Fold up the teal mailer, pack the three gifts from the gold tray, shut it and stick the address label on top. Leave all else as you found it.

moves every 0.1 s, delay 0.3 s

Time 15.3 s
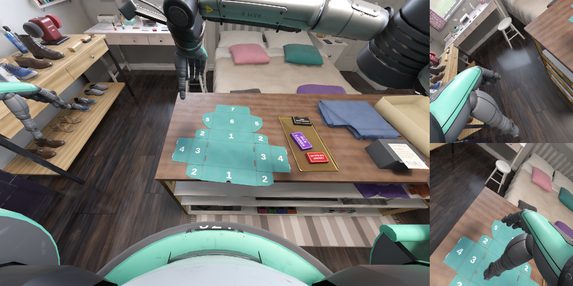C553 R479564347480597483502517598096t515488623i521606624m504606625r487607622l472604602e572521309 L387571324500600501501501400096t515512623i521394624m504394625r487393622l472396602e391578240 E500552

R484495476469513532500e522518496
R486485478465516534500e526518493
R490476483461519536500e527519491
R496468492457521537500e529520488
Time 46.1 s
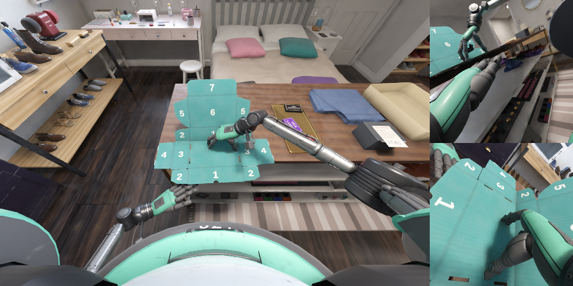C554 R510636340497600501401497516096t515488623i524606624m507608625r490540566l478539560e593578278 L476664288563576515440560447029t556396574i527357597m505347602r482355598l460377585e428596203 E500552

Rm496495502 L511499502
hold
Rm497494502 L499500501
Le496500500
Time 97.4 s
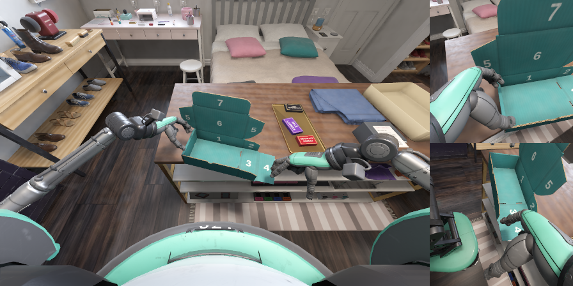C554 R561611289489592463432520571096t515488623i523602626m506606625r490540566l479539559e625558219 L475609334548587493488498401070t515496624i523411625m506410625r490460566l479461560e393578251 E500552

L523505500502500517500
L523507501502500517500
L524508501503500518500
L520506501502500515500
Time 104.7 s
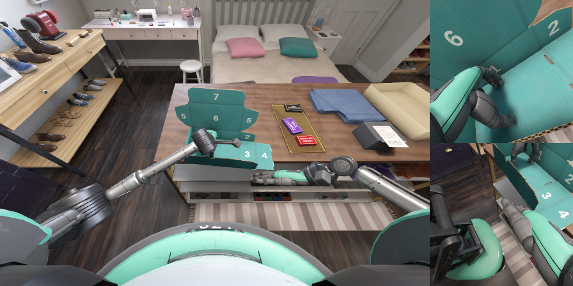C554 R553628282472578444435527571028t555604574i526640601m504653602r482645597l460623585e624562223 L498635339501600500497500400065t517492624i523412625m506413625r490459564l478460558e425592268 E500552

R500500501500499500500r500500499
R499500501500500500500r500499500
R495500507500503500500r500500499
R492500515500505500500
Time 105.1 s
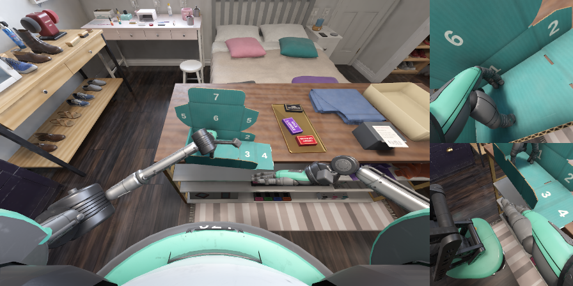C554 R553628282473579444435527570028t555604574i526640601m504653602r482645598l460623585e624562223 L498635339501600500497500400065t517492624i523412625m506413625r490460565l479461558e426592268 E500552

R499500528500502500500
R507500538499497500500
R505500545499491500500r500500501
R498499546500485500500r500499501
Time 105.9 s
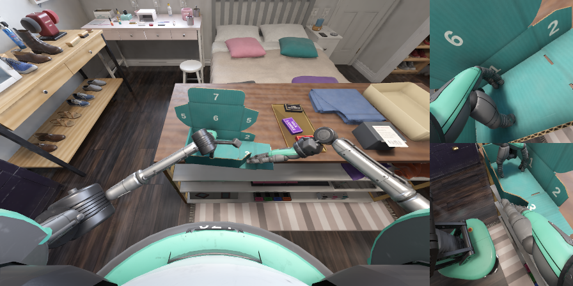C554 R551628306482578440424528559027t555604574i526641601m505651604r483644598l460623585e613578246 L498635339501600500497500400065t516492624i523411625m506413625r490460565l479461559e425592268 E500552

R480499504501486500500i502504494r500502498
R482500499500488500500i502504494
R489500498500493500500i502504494
R496500499i503504494
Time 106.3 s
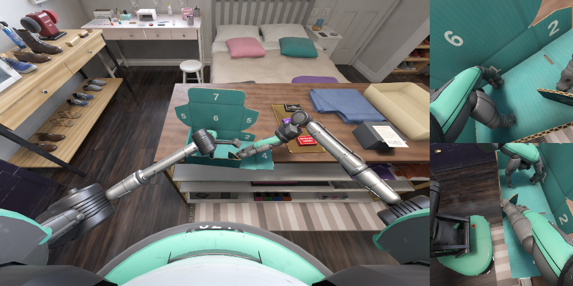C554 R542628312497578438412528540028t555604574i525640601m505653602r482646597l460623585e603583260 L498635339501600500497500400065t516492624i523411625m506413625r490460565l479461559e426592268 E500552

Ri503503494
Ri503503494
R500499503i503503494
R505494516500502500500i502502494
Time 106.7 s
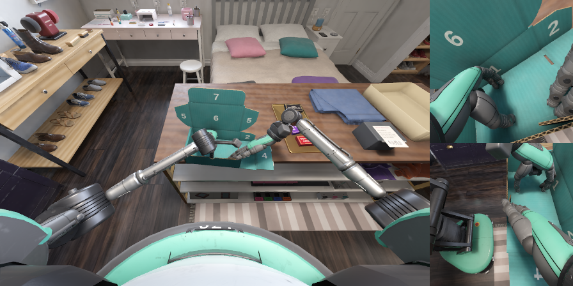C554 R540628311500578438410528534029t555604574i526642599m505653602r482646597l460623585e601583262 L498635339501600500497500400065t516492624i523411625m506413625r490460565l479461559e426593268 E500552

R512488531500505500500i502503493
R526489534i500501497
R539493528i499499502
R547497517i499500501
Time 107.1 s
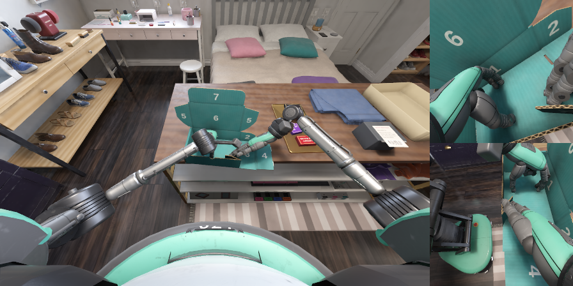C554 R542626316499578438411528536030t555604574i528644595m505653602r483646597l460623585e601583263 L498635339501600500497500400065t517492624i523411625m506413625r490460565l479461559e426593268 E500552

R550499508i499498504
R551500505
R549500508500500500500
R535502523
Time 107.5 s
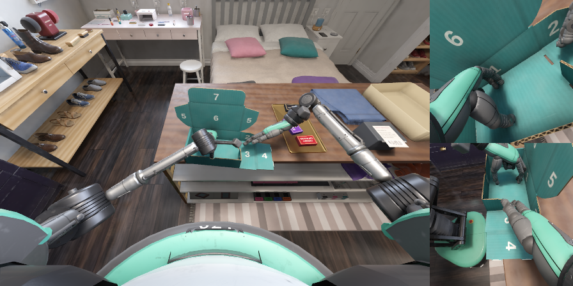C554 R561623326497578438412528538030t555604574i527645594m505653602r483646597l460623585e603577268 L498635339501600500497500400065t517492624i523411625m506413625r490460565l479461559e426593268 E500552

R518505539
R499506544502502498500
R484507540504503497500
R469508525502501498500
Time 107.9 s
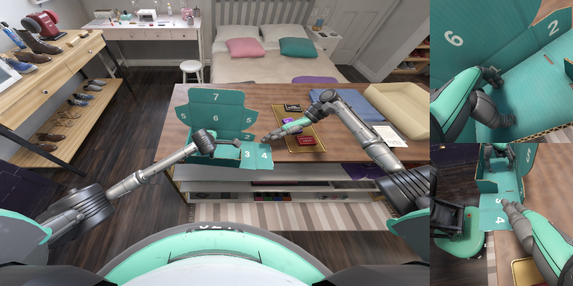C554 R577624335497578438412527539029t555604574i527643597m505653602r483646597l460623585e600572277 L498635339500600500497500400065t516492624i523411625m506412625r490460565l479461559e425593268 E500552

R459508507499498500500
R473506486498500501500
R493502469499504501500
R496499460500508500500
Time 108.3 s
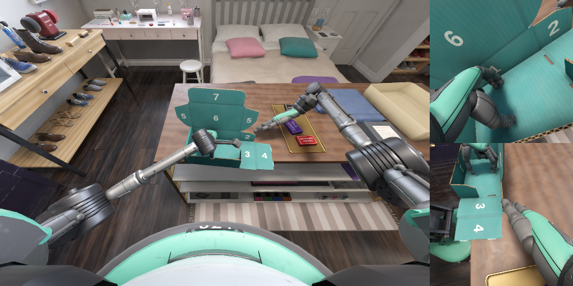C554 R568627346497579439413528541029t555604574i527643597m505653602r483646597l460623585e592570286 L498635339501600500497500400065t517493624i523411625m506413625r490460565l479461559e426592268 E500552

R485498458500510500500
R471499463499510500500e522511459
R462499470499511501500
R459500482499513501500
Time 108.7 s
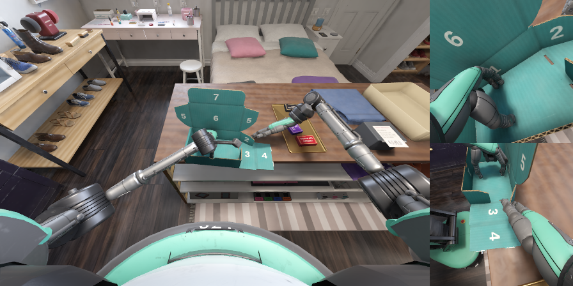C554 R561627330490579440418528549030t555604574i526644596m505653602r483646597l460623585e601579268 L498635339500600500497500400065t516492624i523411625m506413625r490460565l479461559e425592268 E500552

R461500494499515501500i502499501
R464501502500516500500
R467501506500516500500
R470501510500516500500i499500499
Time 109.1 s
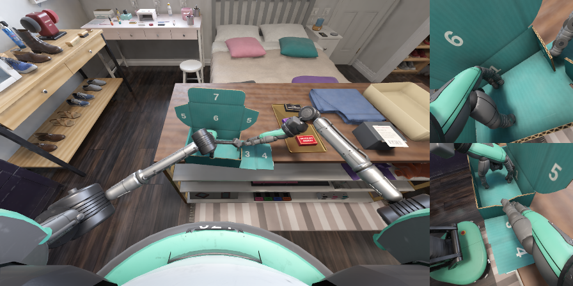C554 R544627321478578442429528564029t555604574i527643597m504653602r483646597l460623585e604583258 L498635339501600500497500400065t516492624i523411625m506413625r490460565l479461559e426592268 E500552

R474501513500515500500i499501499
R485501510500510501500
R495501505r500501499
hold
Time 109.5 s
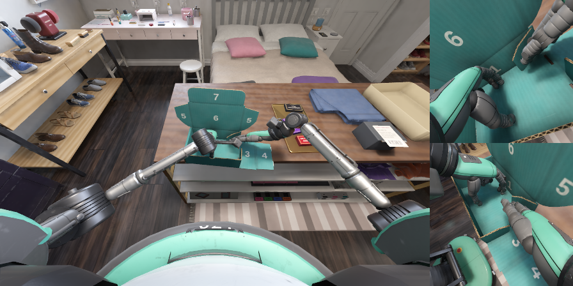C554 R532627324467579448444528578029t555604574i527643597m504653603r483645598l460623585e602586257 L498635339501600500497500400065t517492624i523411625m506413625r490460565l479461559e426592268 E500552

Rr499502497
R500500501m499502498
R500495484m499503497
R502488465501499499500m500503497r499502496
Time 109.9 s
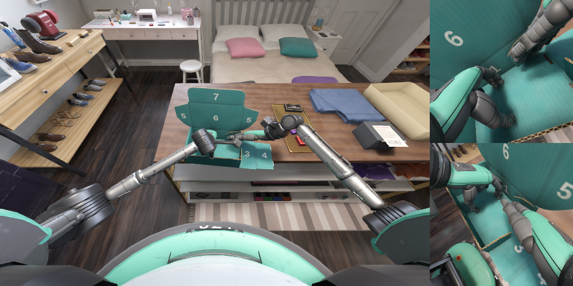C554 R529627326463578450449528581029t555604574i527644597m505651604r483643601l460623585e600587257 L498635339501600500497500400065t516492624i523411625m506412625r490460565l479461559e426593268 E500552

R507485463505497499500m500502498r500501499
R511485474510495498500m501500500
R514485485513494498500m500499501
R516486492515493498500r500499501
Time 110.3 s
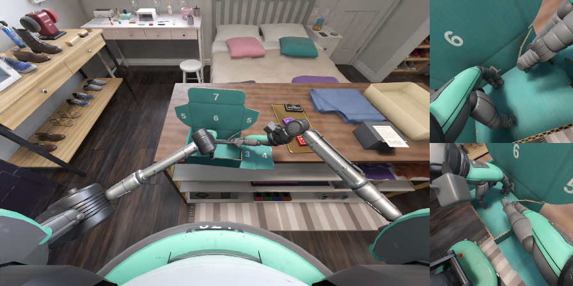C554 R530623314464580453448525582030t555604574i527644597m504655601r482645597l460623585e607584248 L498635339501600500497500400065t517492624i523411625m506413625r490460565l479461559e426592268 E500552

R519489494515493497500
R521494492515494497500
R521501487514498498500e522466471
R519507483513501499500e520463467
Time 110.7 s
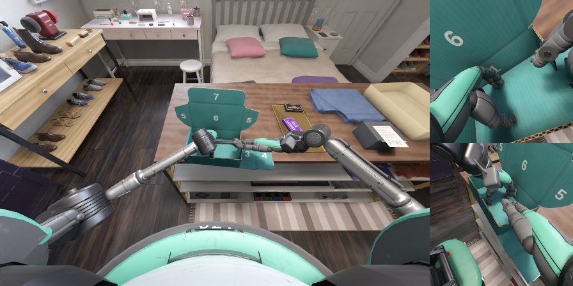C554 R536617310470589467442510581030t555604574i527644597m504654602r482645597l460623585e614578240 L498635339501600500497500400065t517492624i523411625m506413625r490460565l479461559e426592268 E500552

R518510481512503500500e509476460
R520515479512503500500e491497444 Le497500499
R524519476513504499500e481502436
R526523475514505499500e479494440
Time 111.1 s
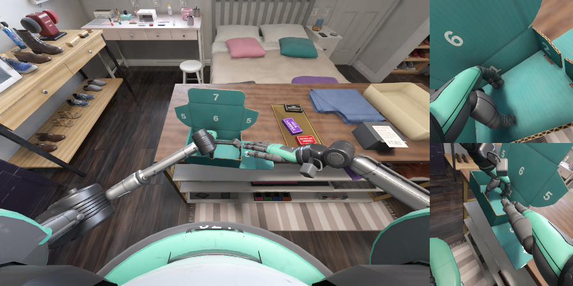C554 R545619305472595486441494580030t555604574i527644597m504654602r482645598l460623585e623565228 L498635339501600500497500400065t516492624i523411625m506413625r490460565l479461559e426592268 E500552

R524530474515505499500e475493445
R519536477514505499500e474498458
R512541481512505498500e477505473
R507545483511505497500e461521472
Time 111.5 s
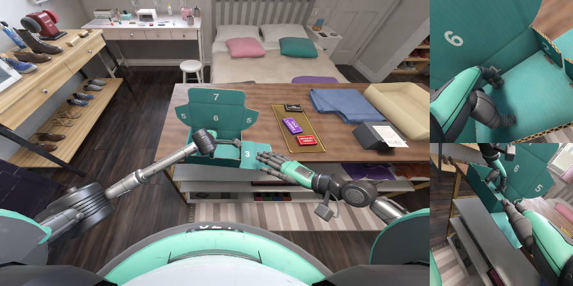C554 R557628294472595512448474581030t555604574i527644597m504654602r482645598l460623585e614562197 L498635339501600500497500400065t517492624i523411625m506412625r490460565l479461559e425592268 E500552

R505548485511505498500
R501545490511504499500
R499535503508502499500e449534497
R500523516503501499500e478526512
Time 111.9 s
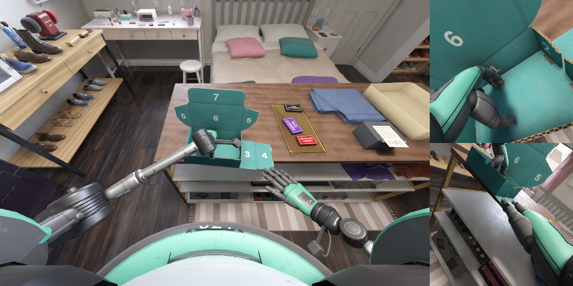C554 R561645288476593529453463580030t555604574i527644597m504654602r482645598l460623585e604566187 L498635339500600500497500400065t516492624i523411625m506413625r490460565l479461559e425592268 E500552

R503512524e502517518
R504504527500500499500e513511519
R503500527
R503498523
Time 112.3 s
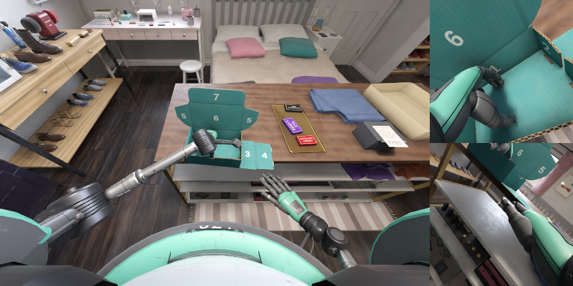C554 R562658292478590538456456578030t555604574i527644597m504654602r482645598l460623585e583583186 L499635339501600500497500400065t517492624i523411625m506412625r490460565l479461559e425592268 E500552

R504495511500499500500
R506492500500498500500
R507485500500497500500
R507478505499494500500
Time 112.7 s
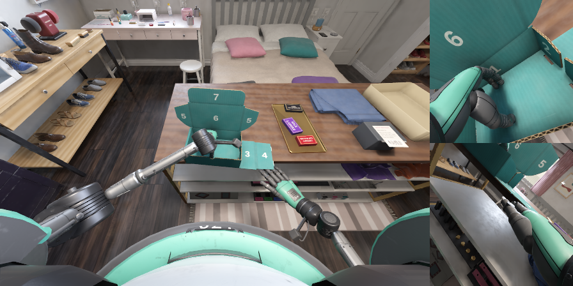C554 R563658301478590538455456577030t555604574i527644597m504654602r482645598l460623585e588585192 L498635339501600500497500400065t517492624i523411625m506413625r490460565l479461559e425592268 E500552

R509474511498489499500
R510472515498485498500m501500500e538486522
R508472516498484498500
R505473515498483499500
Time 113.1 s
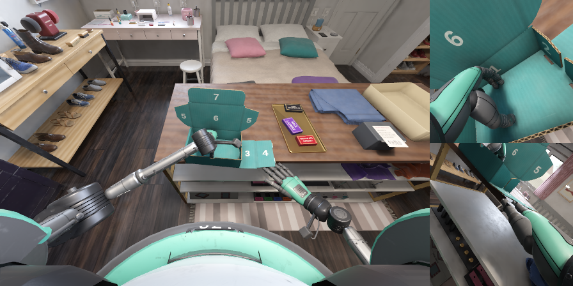C554 R566651301476590536449457574030t555604574i527644597m504653602r482645598l460623585e593582193 L499635339501600500497500400065t517492624i523411625m506412625r490460565l479461559e425592268 E500552

R502475516499483499500
R500476516499483499500i500502498m499500500
R498478517498483499500i500502497
R496479519498484499500
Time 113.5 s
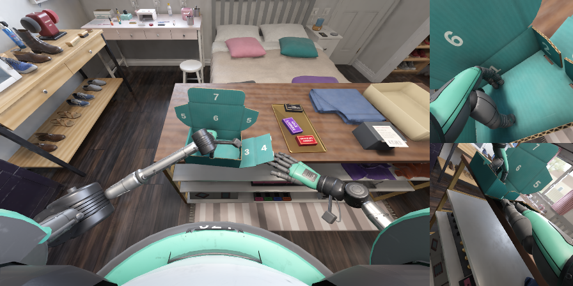C554 R569639307471592527431460560029t555604574i527642598m505653602r482645598l460623585e608577203 L498635339501600500497500400065t516492624i523411625m506413625r490460565l479461559e425592268 E500552

R493481522499484498500i500502497
R491483524499484498500i500501499
R488485525499483499500i500499501m500502498
R483486526499483499500
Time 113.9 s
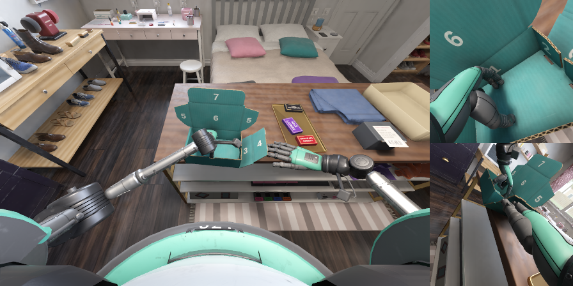C554 R567629315467593516415464539029t555604574i527644596m504652603r482645598l460623585e616575222 L498635339500600500497500400065t516492624i523411625m506413625r490460565l479461559e425592268 E500552

R475488528500484499500m500502497
R473491527500485500500m500501499
R482495517500491500500m500501498
hold
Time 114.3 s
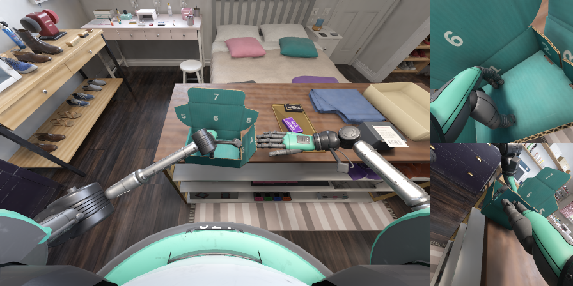C554 R559623326466594506407466516029t555604574i527643597m505653602r482645598l460623585e614578242 L498635339500600500497500400065t516492624i523411625m506413625r490460565l479461559e425592268 E500552

Rm500502497
Rm500500499
R500499501
R509497498496503500500m500499501
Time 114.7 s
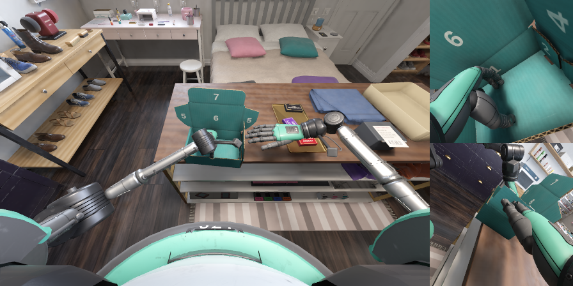C554 R555622330466594503406466509030t555604574i527643597m505654601r482645598l460623585e611579249 L498635339501600500497500400065t516492624i523411625m506413625r490460565l479461559e425592268 E500552

R523495493490507499500m499501499
R531494490487510498500
R531492491486511498500m499501500
R526494492486511500500m500499501
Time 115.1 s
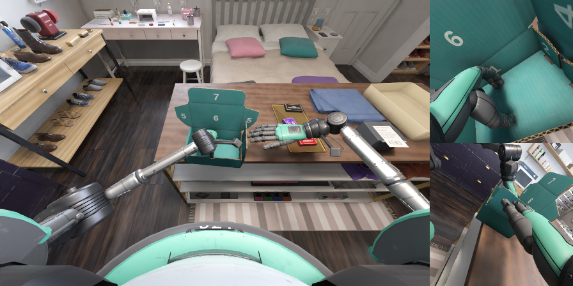C554 R560621328466594499407467516030t555604574i527643597m505654601r482645598l460623585e614577247 L499635339501600500497500400065t517492624i523411625m506413625r490460565l479461559e425592268 E500552

R520498494487511502500e509489494
R515500497487511504500m500499501
R512501498488511505500
R509502499489512505500
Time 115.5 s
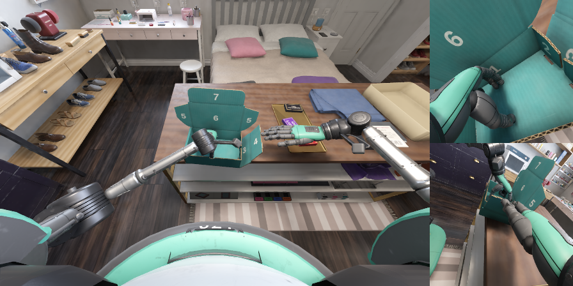C554 R571618324465592485411472537029t555604574i527643597m504653602r482645598l460623585e618572244 L498635339501600500497500400065t516492624i523411625m506413625r490460565l479461559e425592268 E500552

R508502500489512505500
R508501500488512505500
R507500501488512505500
R506500502489512505500
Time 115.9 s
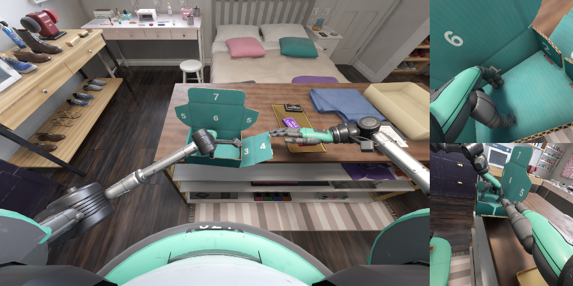C554 R575619322456587477420474555030t555604574i527643597m504654601r482645598l460623585e619571242 L498635339501600500497500400065t516492624i523411625m506413625r490460565l479461559e425592268 E500552

R504500504489512506500
R503501505489512506500
R501501506489512505500
R500502509490512506500
